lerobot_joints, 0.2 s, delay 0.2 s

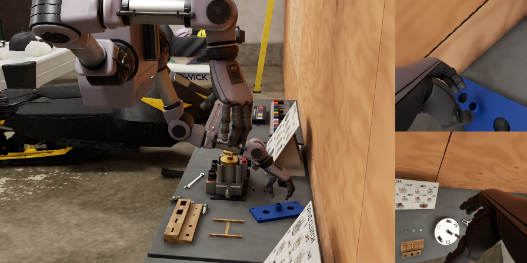R joints 1 118 97 -71 82 -137, 377 -456 1452, -40 23 -89, 71 -54 -46, 96, tips 15 -12 123, 26 105 124, 5 106 125, -16 106 122, -40 102 103. L joints 10 7 66 16 -40 -14, 521 320 883, 0 0 -100, -99 11 0, 42, tips 15 -18 125, 23 -75 126, 5 -76 126, -11 -40 66, -27 -37 60. Torso joints 698. Base. Camera 482 -1359 1753, -16 93 -33, 99 16 -2
{"right_j1.pos": 0.7, "right_j2.pos": 118.3, "right_j3.pos": 97.2, "right_j4.pos": -70.5, "right_j5.pos": 82.0, "right_j6.pos": -137.3, "right_grip.pos": 100, "right_thumb_x.pos": 15.1, "right_thumb_y.pos": -12.1, "right_thumb_z.pos": 123.1, "right_index_x.pos": 25.9, "right_index_y.pos": 105.4, "right_index_z.pos": 124.4, "right_middle_x.pos": 5.0, "right_middle_y.pos": 106.3, "right_middle_z.pos": 125.3, "right_ring_x.pos": -16.1, "right_ring_y.pos": 106.2, "right_ring_z.pos": 121.7, "right_little_x.pos": -39.7, "right_little_y.pos": 102.0, "right_little_z.pos": 103.2, "left_j1.pos": 10.3, "left_j2.pos": 7.1, "left_j3.pos": 65.7, "left_j4.pos": 15.9, "left_j5.pos": -39.7, "left_j6.pos": -14.1, "left_grip.pos": 44, "left_thumb_x.pos": 14.6, "left_thumb_y.pos": -18.4, "left_thumb_z.pos": 124.8, "left_index_x.pos": 23.0, "left_index_y.pos": -75.0, "left_index_z.pos": 125.5, "left_middle_x.pos": 5.0, "left_middle_y.pos": -75.7, "left_middle_z.pos": 125.7, "left_ring_x.pos": -11.3, "left_ring_y.pos": -40.1, "left_ring_z.pos": 66.0, "left_little_x.pos": -27.0, "left_little_y.pos": -37.5, "left_little_z.pos": 59.7, "t1.pos": 697.6, "forward.pos": 0.0, "left.pos": 0.0, "turn_left.pos": 0.0}

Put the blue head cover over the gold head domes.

{"right_j1.pos": 0.7, "right_j2.pos": 118.3, "right_j3.pos": 97.2, "right_j4.pos": -70.5, "right_j5.pos": 82.0, "right_j6.pos": -137.3, "right_grip.pos": 100, "right_thumb_x.pos": 15.0, "right_thumb_y.pos": -12.0, "right_thumb_z.pos": 123.1, "right_index_x.pos": 25.9, "right_index_y.pos": 105.4, "right_index_z.pos": 124.4, "right_middle_x.pos": 5.0, "right_middle_y.pos": 106.3, "right_middle_z.pos": 125.3, "right_ring_x.pos": -16.1, "right_ring_y.pos": 106.2, "right_ring_z.pos": 121.8, "right_little_x.pos": -39.7, "right_little_y.pos": 102.0, "right_little_z.pos": 103.2, "left_j1.pos": 13.1, "left_j2.pos": 6.6, "left_j3.pos": 56.2, "left_j4.pos": 18.0, "left_j5.pos": -33.3, "left_j6.pos": -17.5, "left_grip.pos": 40, "left_thumb_x.pos": 14.6, "left_thumb_y.pos": -21.4, "left_thumb_z.pos": 124.8, "left_index_x.pos": 23.0, "left_index_y.pos": -73.0, "left_index_z.pos": 125.5, "left_middle_x.pos": 5.0, "left_middle_y.pos": -72.7, "left_middle_z.pos": 125.7, "left_ring_x.pos": -11.3, "left_ring_y.pos": -40.0, "left_ring_z.pos": 66.1, "left_little_x.pos": -27.1, "left_little_y.pos": -37.6, "left_little_z.pos": 59.9, "t1.pos": 697.6, "forward.pos": -0.1, "left.pos": 0.1, "turn_left.pos": 0.0}
